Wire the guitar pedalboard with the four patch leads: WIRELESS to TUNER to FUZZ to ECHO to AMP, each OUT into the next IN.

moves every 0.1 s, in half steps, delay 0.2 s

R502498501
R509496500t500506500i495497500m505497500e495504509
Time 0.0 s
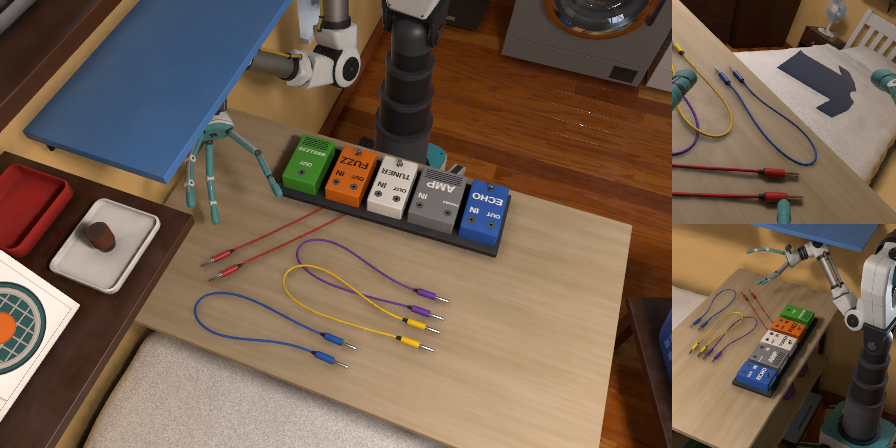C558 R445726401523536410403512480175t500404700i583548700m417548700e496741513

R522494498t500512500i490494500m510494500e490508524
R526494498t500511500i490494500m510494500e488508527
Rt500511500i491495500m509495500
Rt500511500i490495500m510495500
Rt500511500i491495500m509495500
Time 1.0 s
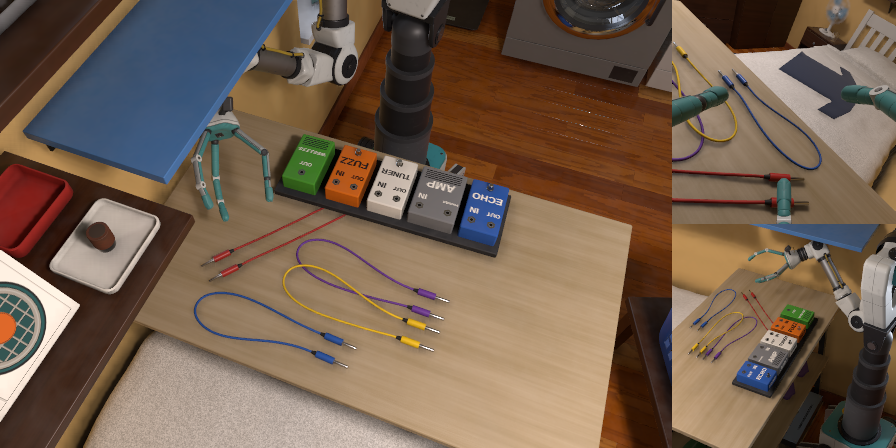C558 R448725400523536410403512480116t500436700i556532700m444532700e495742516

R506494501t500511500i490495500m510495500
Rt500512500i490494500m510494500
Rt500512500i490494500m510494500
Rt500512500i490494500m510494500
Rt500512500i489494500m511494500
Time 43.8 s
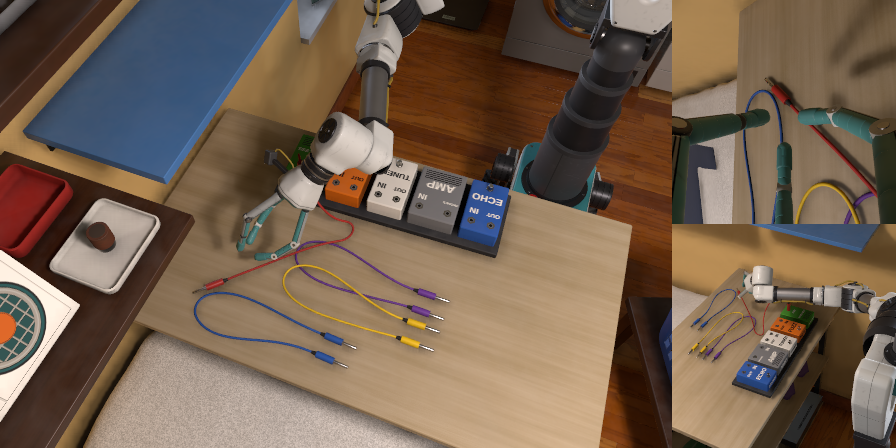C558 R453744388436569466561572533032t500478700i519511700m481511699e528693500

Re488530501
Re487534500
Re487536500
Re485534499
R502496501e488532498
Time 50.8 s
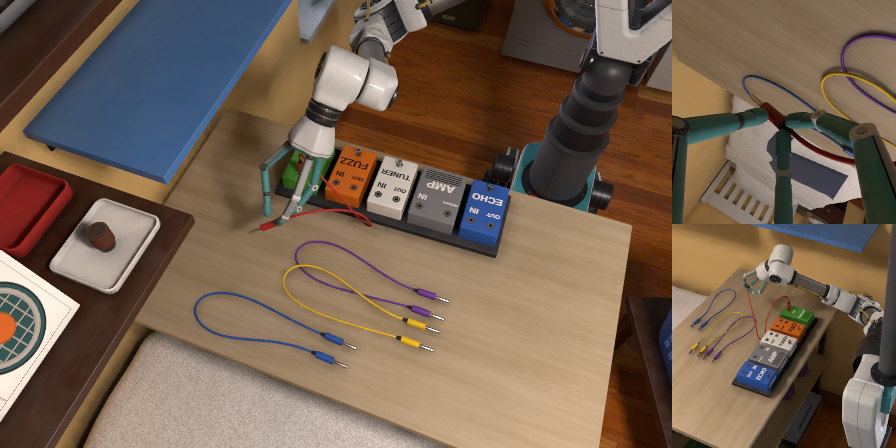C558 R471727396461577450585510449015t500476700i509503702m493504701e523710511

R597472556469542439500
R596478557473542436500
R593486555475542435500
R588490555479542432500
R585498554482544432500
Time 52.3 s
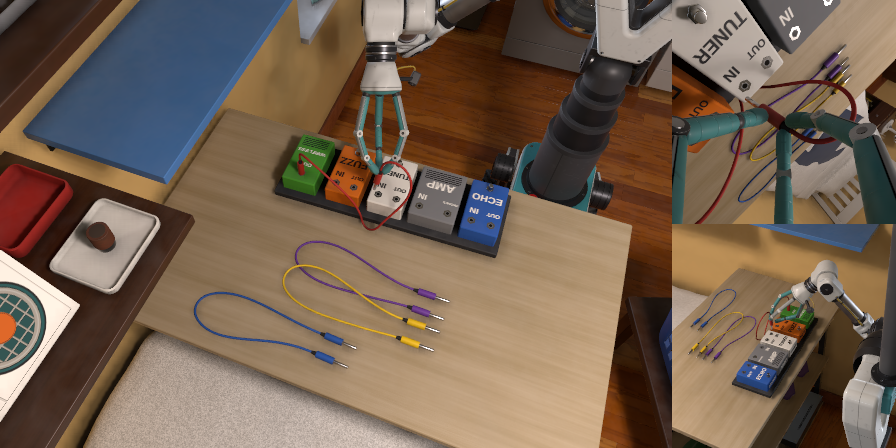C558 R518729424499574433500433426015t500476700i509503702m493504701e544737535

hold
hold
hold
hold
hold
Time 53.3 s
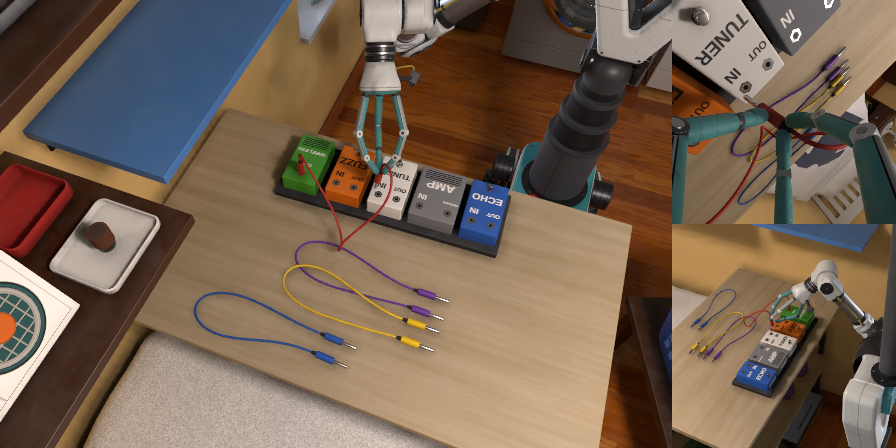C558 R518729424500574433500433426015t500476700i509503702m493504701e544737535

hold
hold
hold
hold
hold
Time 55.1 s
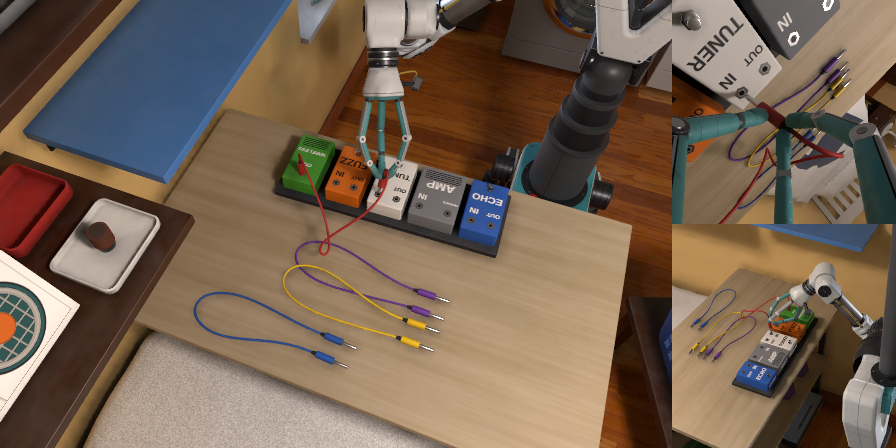C558 R519731423500574433500433426015t500476700i509503702m493504701e544738535

R501500503
R501504503
R501510503
R501512503
R499512506
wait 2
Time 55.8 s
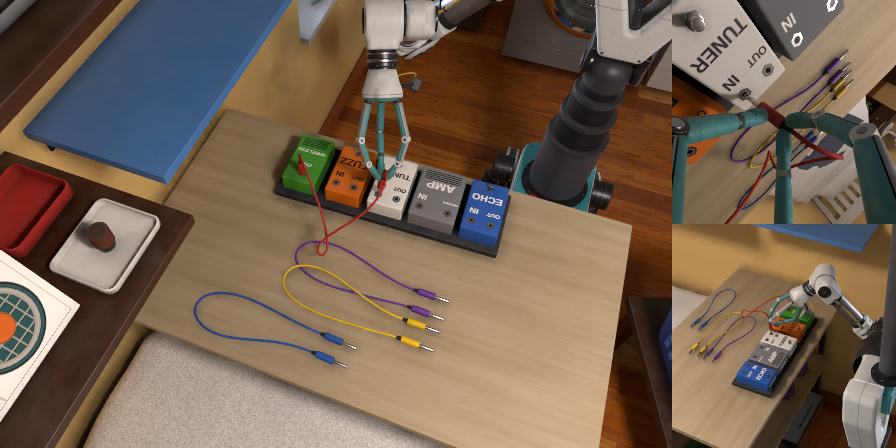C558 R519732423500574433500433426015t500476700i509503702m493503701e545738535

hold
hold
hold
hold
hold
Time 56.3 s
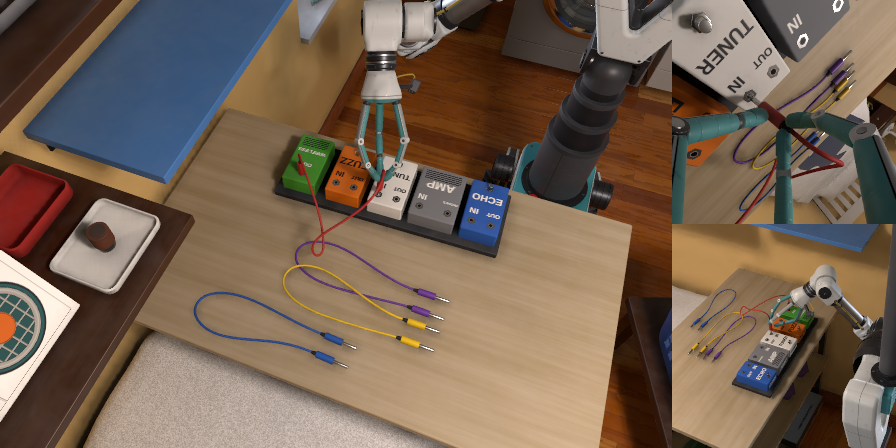C558 R518733424500574433500433426015t500476700i509503702m493503701e546739536

R502500505
R500504509500502500500
R498510512
R497514514
R498518512
R500526509
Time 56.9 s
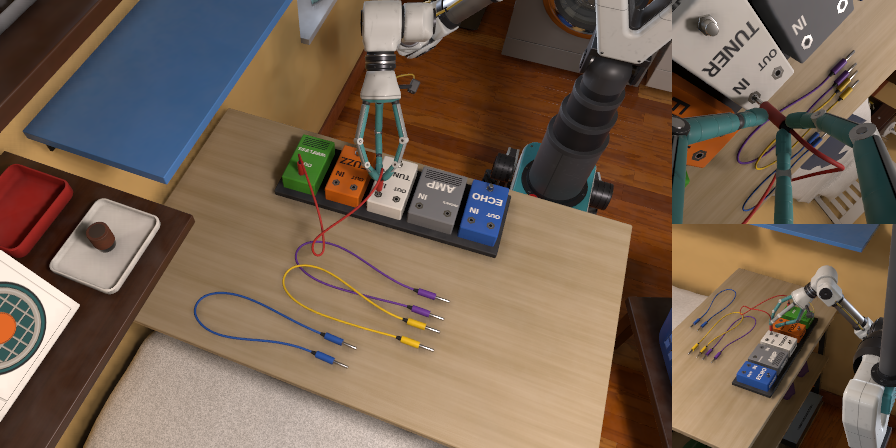C558 R518735425500574433500433426015t500476700i509504702m493504701e547740537

R501532507500500500500
R502536505
R503536508
R503540508i493492498m507494498
R503540506i493489497m506491497
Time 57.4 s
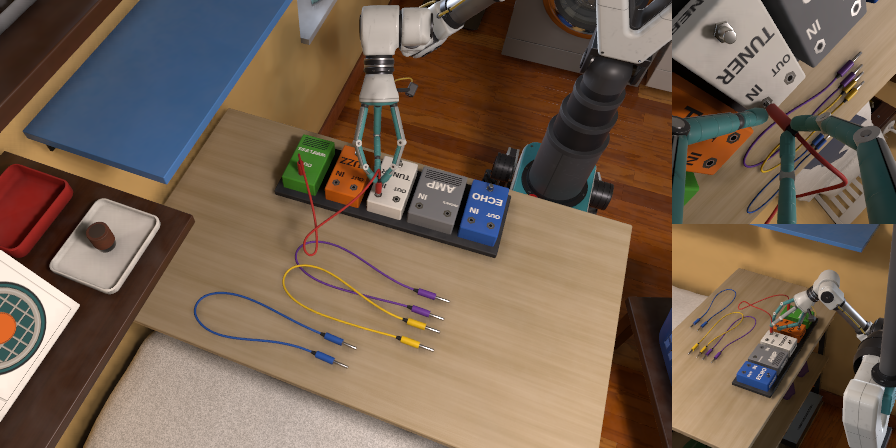C558 R517739427500573432500432427020t500476700i509510702m493509701e550742540

R503530504
R503512499i492491497m507494498
R502500492
R501490489
R502484488
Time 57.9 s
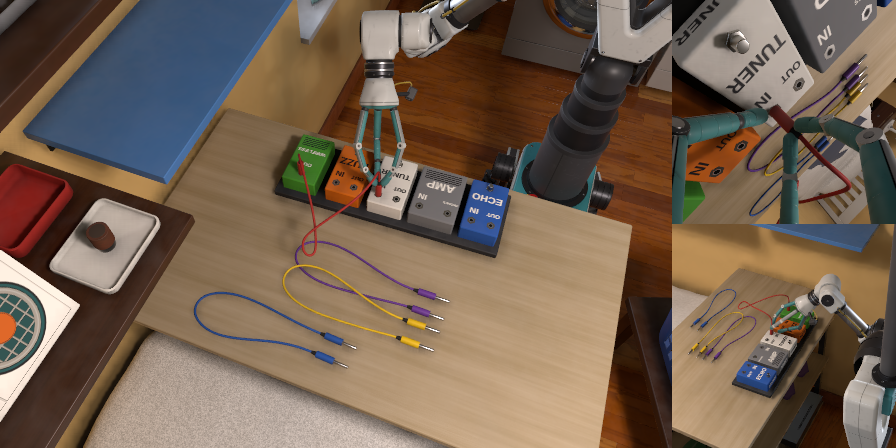C558 R518742427499573432500432427023t500476700i509513702m493512701e553744542

R504486493
Ri491496498m507499499
Ri492499498m506502499
Ri493499498m506501499
Ri494498498m506500498
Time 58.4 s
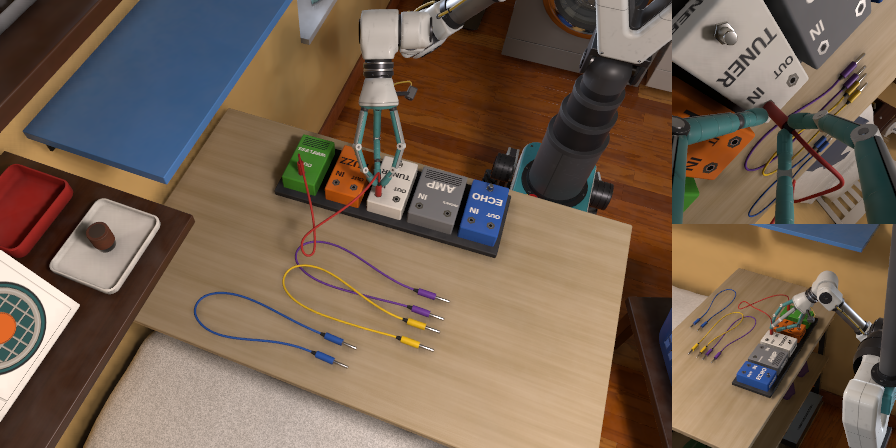C558 R517740426500574433499433426016t500476700i510506703m493505702e550742540

hold
R503488508i497499499m503500499
R504476522i500501500m500501500
R506454535501502498500t500499500i501501500m499501500e495492506
R513428541502504492500t500498500i502502500m497501500e480482496
R517414532505512478500t500493500i509505498m490505499e455458499
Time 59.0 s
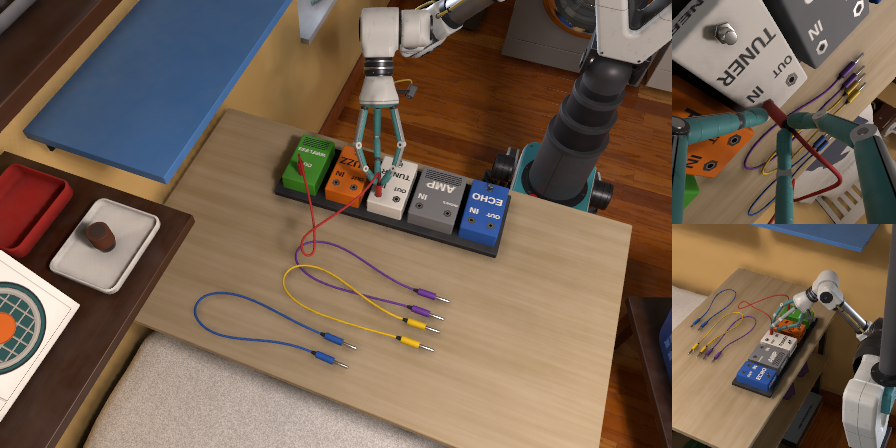C558 R517739427500574433500433426016t500476700i509505702m494505701e550741540

R522416514508524459500t500494500i510506498m488507499e433434503
R526430498513532446500t500498500i507504498m491505499e421412513
R529444484515538438500t500502500e428418500
R532454474518540435500t500504500i500500499
R534462466521542434500t500504500
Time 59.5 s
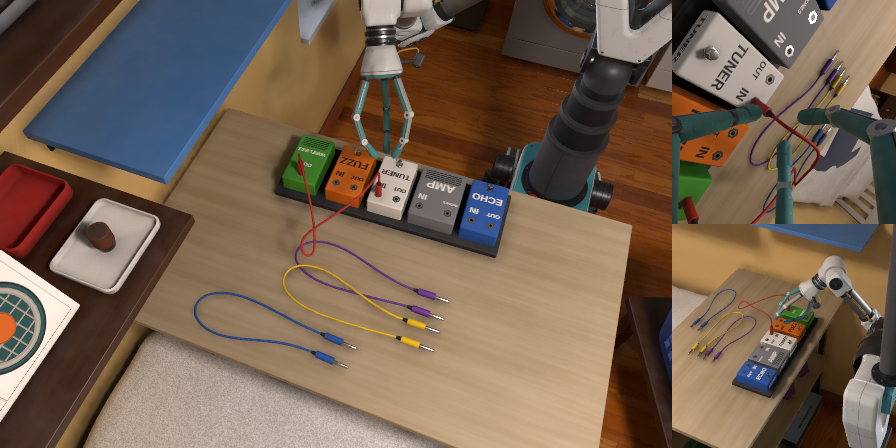C558 R521724432506576435479438425037t500469700i519511700m481511700e541732541

R536466458525542436500t500504500
R537474452526542437500t500504500m501499499
R537480443527542440500t500504500
R536488435531542442500t500502500
R533496429532542442500e477472427
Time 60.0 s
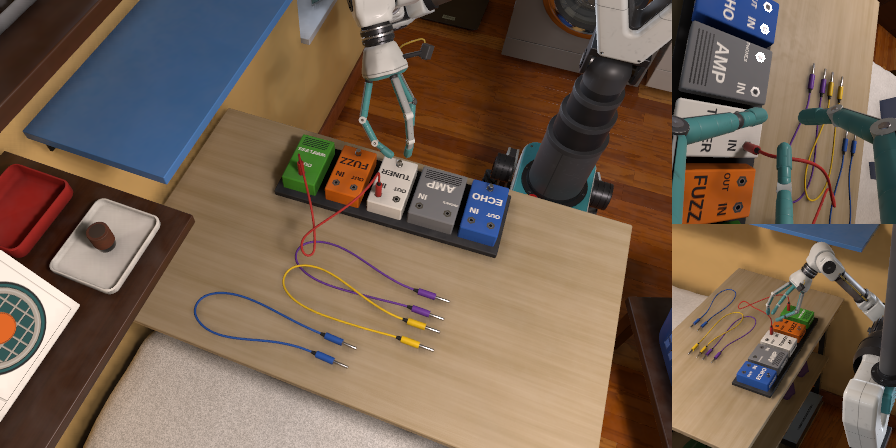C558 R529717425524579443435470430033t500476700i519511699m481511700e529718534

R527506424536542444500e486484416
R520516418538542445500e496496405
R512526412539540448500e502500397
R503536409541540452500e508504394
R495546407543538453500e506492399
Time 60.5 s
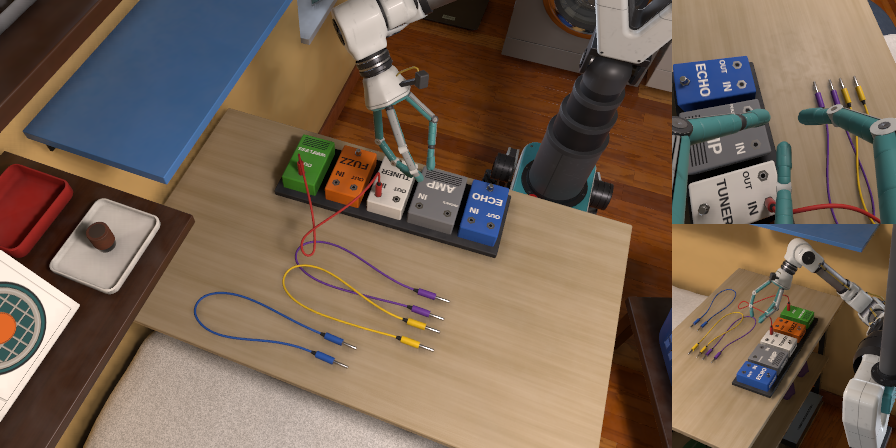C558 R536717411541578453414517453031t500478700i519511699m482511699e523712519

R485556408544538455500e505480403
R476564413546538459500
R469574418547538462500
R463586424548536464500
R462594435544530469500
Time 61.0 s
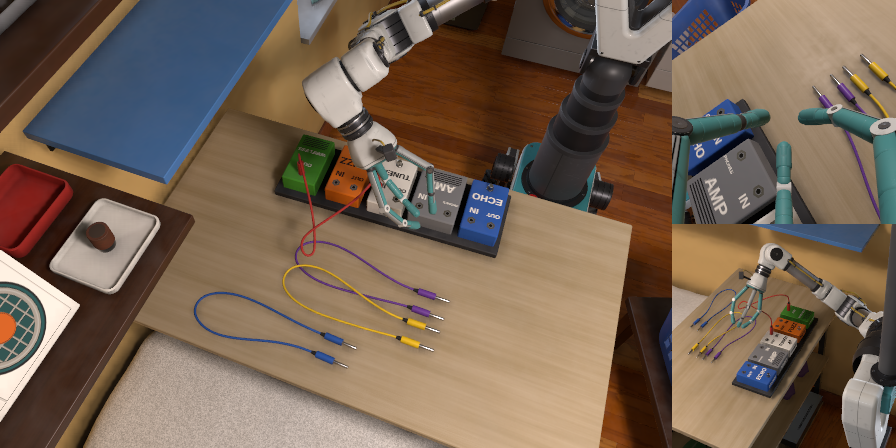C558 R534727392557574464419557488031t500478700i519511699m482511699e525710497

R463600446535524476500
R470594462524518485500
R480582478514510494500
R489558490
R495530497
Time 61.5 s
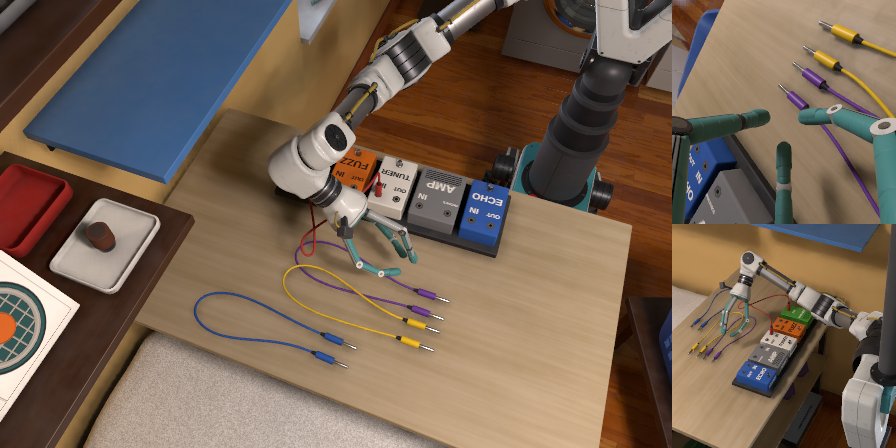C558 R527746379567569473435572523031t500478700i519511699m482511699e532706475

hold
hold
hold
hold
Rt500498500i496497501m504498501
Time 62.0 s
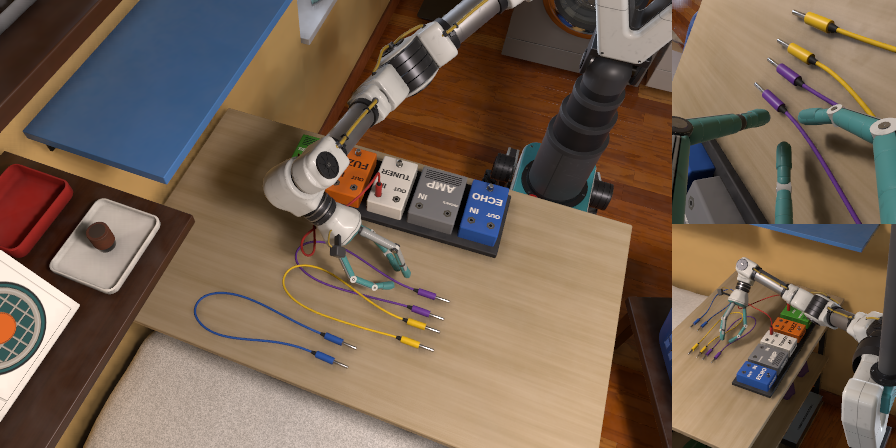C558 R525754377567569474436572526031t500478700i519511699m482511699e534705470

hold
Rt500498500i495497501m505497501
Ri494496500m506496500
Ri494497499m505497499
hold
hold
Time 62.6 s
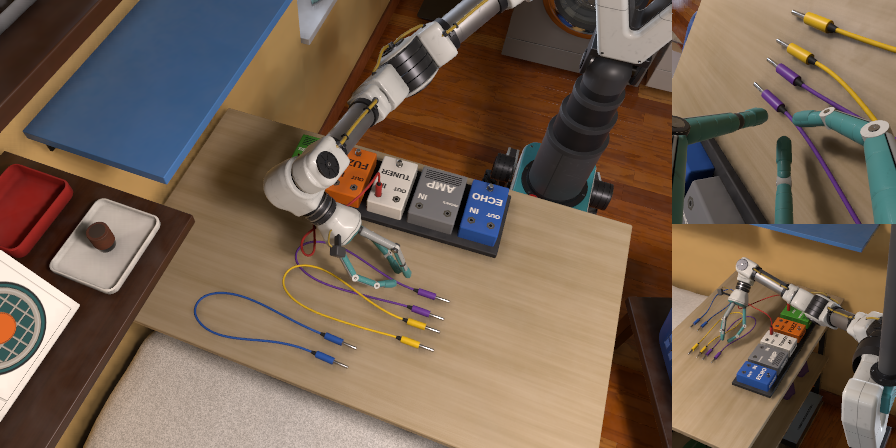C558 R525754377567570473436572526023t500476700i513507700m488507700e534705470

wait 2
R514500498
R526506493
R543514487
R552522482497498501500
R549526485
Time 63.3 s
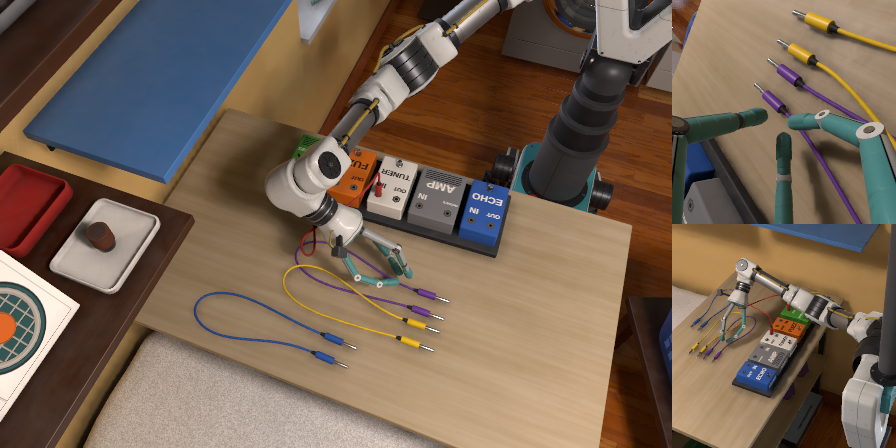C558 R526754377567570473436572526018t500475700i509506700m490505699e534706471

R538526488
R523524494500498500500
R515520497
R513516498
R512510499
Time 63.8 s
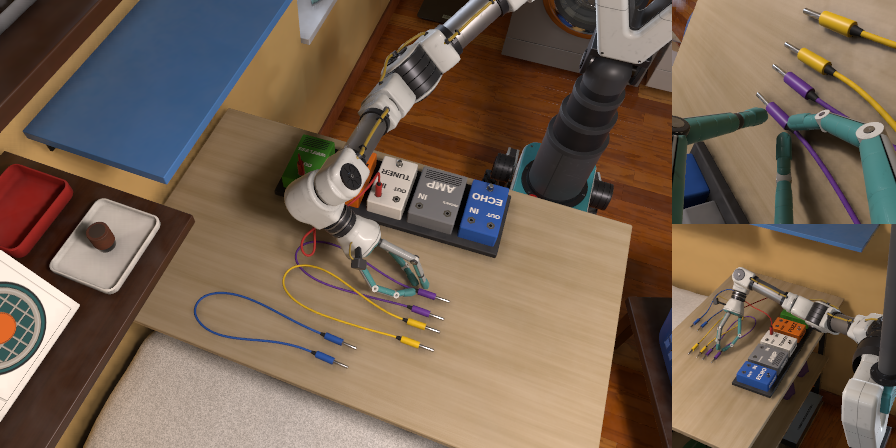C558 R534760374567569473435572525018t500475700i509506700m490505699e537711471

hold
hold
R506498501m501501501
Ri500501500
Rm501502501
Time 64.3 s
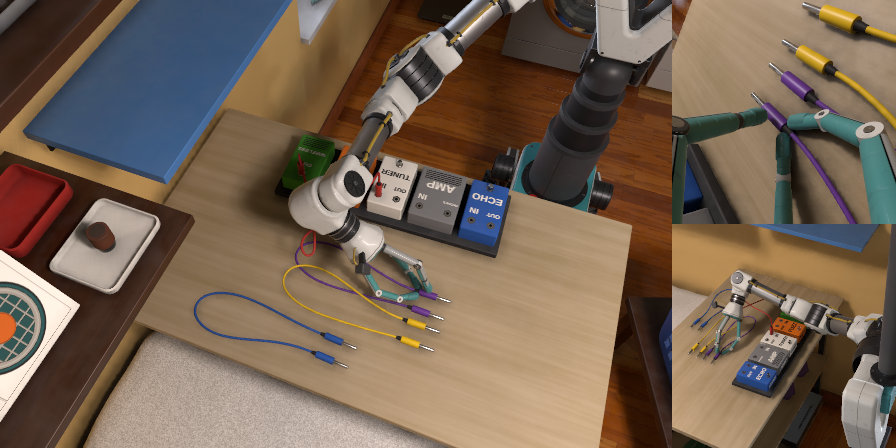C558 R536762373567569474435572524018t500475700i509505699m490505699e537712470

hold
Ri500502501m500503500
Ri495499501m507499500
Rm506500500
Ri494499501m507500500
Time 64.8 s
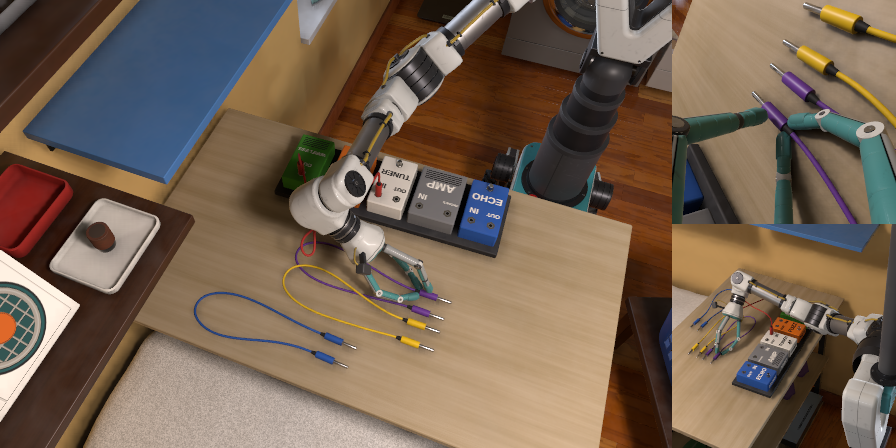C558 R536762373567569474435572524018t500475700i510505700m491505700e537712470

Ri491499499m509499499
Ri489499497m510499497
Ri490501497
Ri490503497m508501497
hold
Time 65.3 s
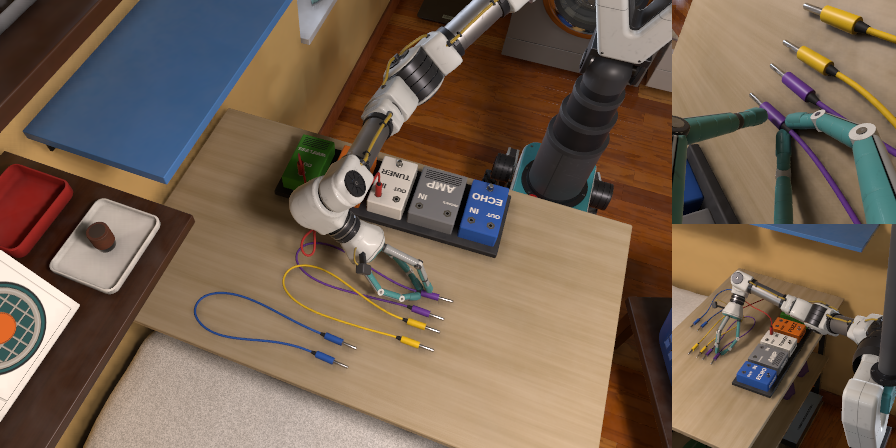C558 R536762373567569474435572524015t500475700i508503702m492504701e537712470

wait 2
R502478505
R501456507496498503500
R500428513484490510500
R500408522468478517500
R498402535456468524500e463496562
R493406544448460531500
